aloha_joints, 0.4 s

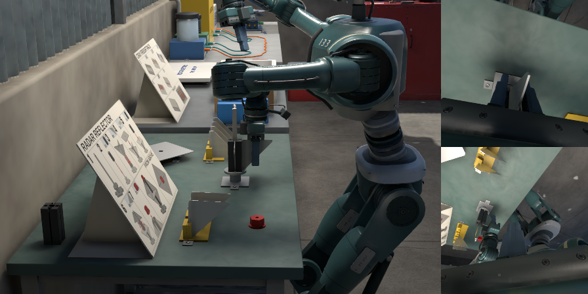R joints 116 62 -87 106 -49 109 101, 344 -248 354, -24 25 -94, -71 -70 0, 0. L joints 90 14 -106 118 81 -77 106, 305 6 69, 2 3 -100, -3 100 3, 22. Torso joints 386. Base. Camera 260 1831 664, 8 -95 -29, -100 -7 -2
[1.565, 0.245, -1.856, 2.054, 1.418, -1.351, 1.856, 0.20, 2.028, 1.084, -1.517, 1.854, -0.848, 1.896, 1.761, 0.00, 0.386, 0.000, 0.000, 0.000]

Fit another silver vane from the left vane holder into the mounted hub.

[1.645, 0.256, -1.753, 2.113, 1.537, -1.424, 1.880, 0.20, 2.028, 1.084, -1.517, 1.854, -0.848, 1.896, 1.761, 0.00, 0.386, 0.000, 0.000, 0.000]
